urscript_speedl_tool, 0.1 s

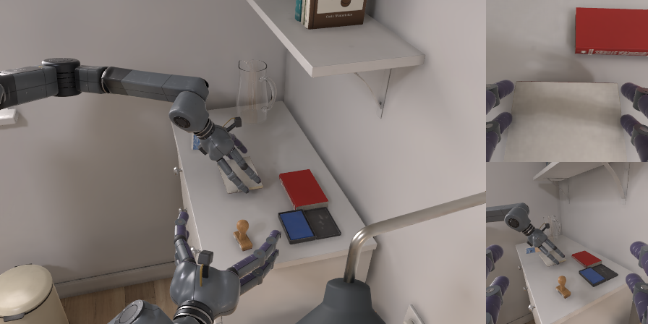R -32 606 591, 24 7 97, 97 4 -24, 151, tips 22 -87 176, 22 87 176, -22 87 176, -22 -87 176. L -2 810 1076, 56 81 15, 25 0 -97, 130, tips 22 75 176, 22 -75 176, -22 -80 175, -22 80 175. Camera 867, 0 59 81, 100 0 0

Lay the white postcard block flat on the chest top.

speedl(in_tool([0.000, 0.000, -0.001, 0.00, 0.00, 0.00]), a=5) # right
rq_move(0) # right
set_thumb([0.000, 0.000, 0.000]) # right
set_index([0.000, 0.000, 0.000]) # right
set_middle([0.000, 0.000, 0.000]) # right
set_ring([0.000, 0.000, 0.000]) # right
speedl(in_tool([-0.127, 0.088, 0.002, 0.00, 0.00, 0.00]), a=5) # left
rq_move(35) # left
set_thumb([0.000, 0.000, 0.000]) # left
set_index([0.000, 0.000, 0.000]) # left
set_middle([0.000, 0.010, 0.000]) # left
set_ring([0.000, -0.010, 0.000]) # left
